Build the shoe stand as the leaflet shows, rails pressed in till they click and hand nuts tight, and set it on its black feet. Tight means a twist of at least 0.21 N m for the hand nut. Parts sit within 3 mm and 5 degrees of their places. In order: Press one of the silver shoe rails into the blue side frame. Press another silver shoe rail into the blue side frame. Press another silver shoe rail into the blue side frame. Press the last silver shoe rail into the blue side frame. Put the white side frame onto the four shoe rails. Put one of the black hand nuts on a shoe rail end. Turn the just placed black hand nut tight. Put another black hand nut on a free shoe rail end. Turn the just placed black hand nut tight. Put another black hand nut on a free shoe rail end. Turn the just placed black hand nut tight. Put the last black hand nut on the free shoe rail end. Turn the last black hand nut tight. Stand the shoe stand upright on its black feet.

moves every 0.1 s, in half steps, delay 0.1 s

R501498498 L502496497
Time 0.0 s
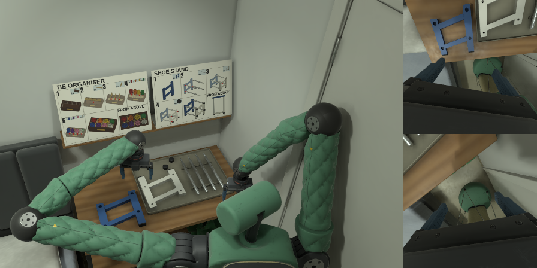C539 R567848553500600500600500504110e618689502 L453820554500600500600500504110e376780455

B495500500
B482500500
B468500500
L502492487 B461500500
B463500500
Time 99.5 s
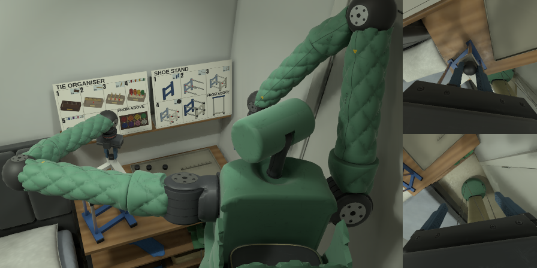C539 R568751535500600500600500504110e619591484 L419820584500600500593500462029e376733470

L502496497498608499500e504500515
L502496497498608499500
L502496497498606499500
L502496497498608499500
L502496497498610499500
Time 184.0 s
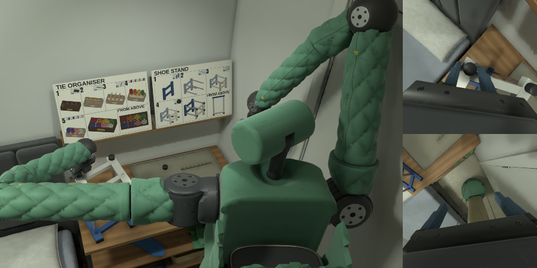C539 R568751535500600500600500504110e620591484 L388820554473594520561500579040e372720430

L504496495480500473500
L504494495480500473500
L505494496481500476500
L505494496484498481500
L505494496492466487500
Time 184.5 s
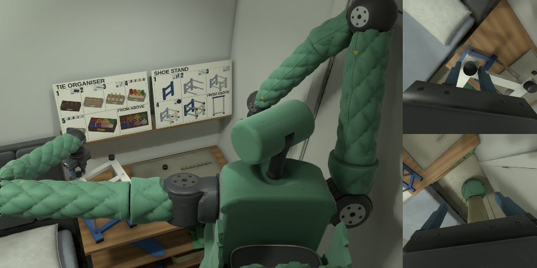C539 R568751535500600500600500504110e620591484 L389819553496600503561500579040e372721434

L502496497498426496500
L502496497500404500500
L502496497500400500500
L501496498500396500500
L501496498500398500500
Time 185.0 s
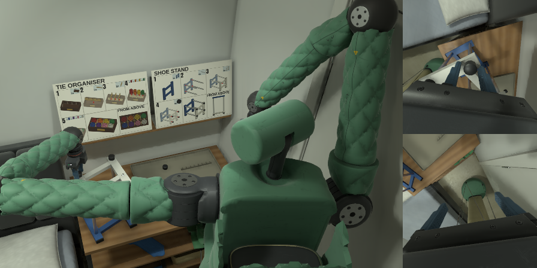C539 R568751535500600500600500504110e620591484 L389819553500600500490500600040e372721435

L502498497500402500500
L502496497500402500460
L503494500502432501500
L504496498502474501500
L502498497500496500500
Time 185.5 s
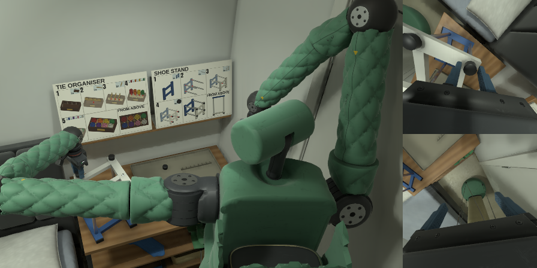C539 R568751535500600500600500504110e620591484 L389819553500600500424500564029e372721435

hold
hold
L502498497500546500500
L502498497500592500500
L502498497500608500500
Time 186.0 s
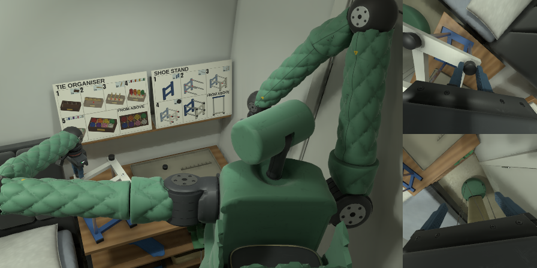C539 R568751535500600500600500504110e620591484 L389819553500600500440500580029e372721435

L502498497500608500500
L502498497499608502500
L502498497499610502500
L502498497498608499500
L502498497498608499500
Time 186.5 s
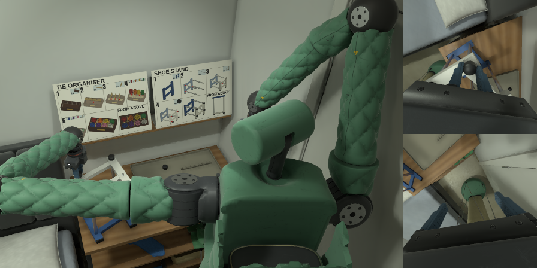C539 R568751535500600500600500504110e620591484 L389819553500600500539500592029e372721435

L502498497499608502500
L502498497499610502500
Re487504510 L502498497499608502500e500514510
L502498497499610502500
L502498497499626502500
